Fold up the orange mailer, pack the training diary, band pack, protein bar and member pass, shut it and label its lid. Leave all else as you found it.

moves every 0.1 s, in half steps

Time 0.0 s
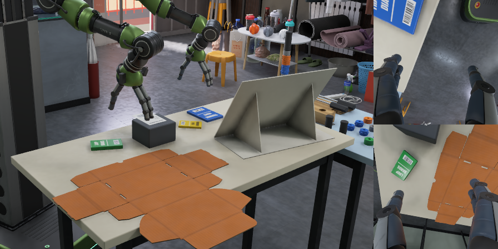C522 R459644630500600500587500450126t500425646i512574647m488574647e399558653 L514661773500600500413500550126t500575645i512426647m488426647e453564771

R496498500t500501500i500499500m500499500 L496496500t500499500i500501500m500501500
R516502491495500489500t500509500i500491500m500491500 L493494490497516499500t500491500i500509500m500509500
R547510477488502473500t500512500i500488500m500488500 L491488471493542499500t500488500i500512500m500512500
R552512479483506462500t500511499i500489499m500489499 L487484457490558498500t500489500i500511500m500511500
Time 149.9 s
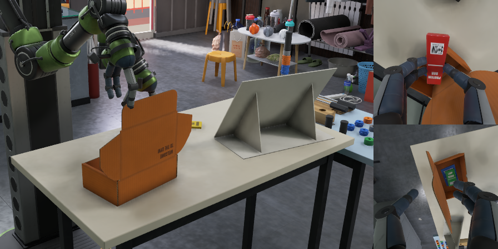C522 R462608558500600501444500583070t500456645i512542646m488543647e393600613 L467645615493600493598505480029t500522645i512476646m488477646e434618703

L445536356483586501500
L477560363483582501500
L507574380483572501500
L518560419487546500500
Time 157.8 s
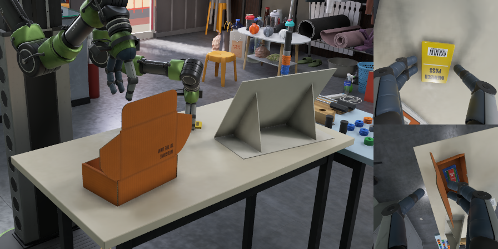C522 R463603556500600500445500583045t500469646i512530646m488531646e395597611 L510684706500600500505500600072t500545645i512456646m488456647e428619716

Lt500488500i500512500m500512500
Lt500488500i500512500m500512500
Lt500499500i500501500m500501500
Lt500495499i500503500m500503500
Lt500490498i500507499m500506499
L496502502t500486498i500510499m500509499
Lt500488498i500511499
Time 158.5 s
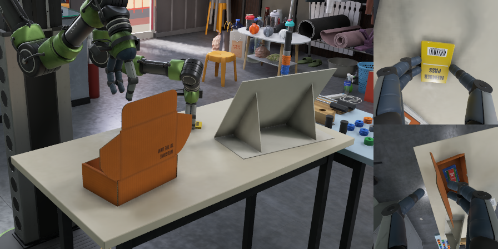C522 R463603556500600500445500583045t500469646i512530646m488531646e395597611 L510684706500600500505500600053t500535645i512464646m488464646e428619716

Lt500487497i500513498m500511498
hold
Lt500488498
L497496503
L496486502
L496458502
L497424499500502500500
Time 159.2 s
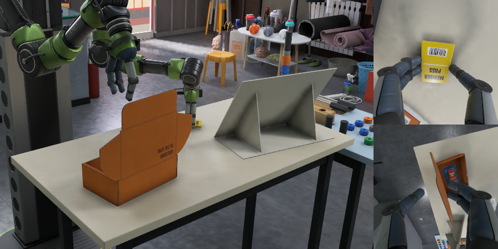C522 R463603556500600500445500583045t500469646i512530646m488531646e395597611 L510682706500600500505500600053t500535645i512465646m488465646e427619716

L493392490500516500500
L488372473500532500500
L476372447500550500500
L466382421500560500500
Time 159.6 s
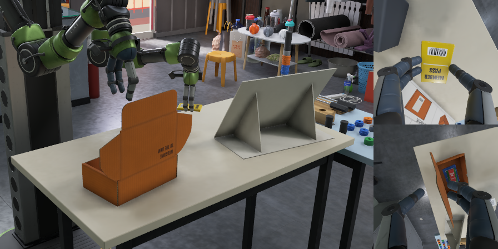C522 R463603556500600500445500583045t500469646i512530646m488531646e395597611 L509665704500600500516500599053t500535645i512465646m488465646e425619717

L456406395500568500500
L452426379500570500500
L446448366501572502500
L444462363498572501500
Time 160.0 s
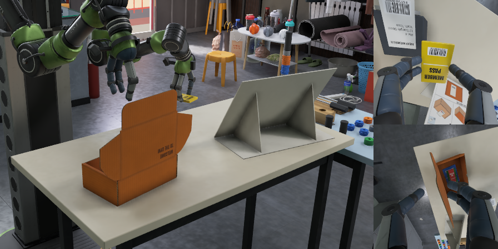C522 R463603556500600500445500583045t500469646i512530646m488531646e395597611 L501648683501600501557499582053t500535645i512465646m488465646e426619719

L443476359498572501500
L442484357498570501500
L441494355498570501500
L441500355498568501500
